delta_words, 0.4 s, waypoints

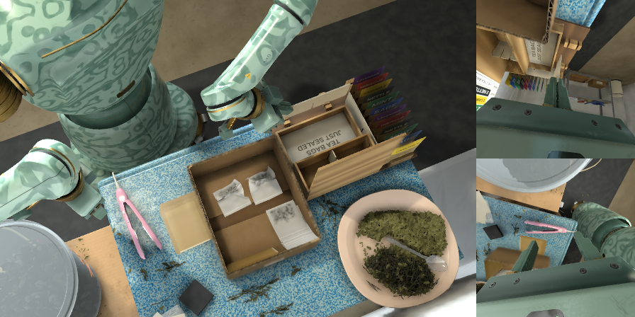R -311 933 255, -4 100 4, -77 -5 64, 72. L 87 1004 481, 61 75 26, -38 -1 92, 1. Base. Camera 1147, -2 94 34, 100 2 0

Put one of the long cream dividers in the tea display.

R right 0 tipaway 0 L right 61 near 142 tipaway 0 close 1 B500500500
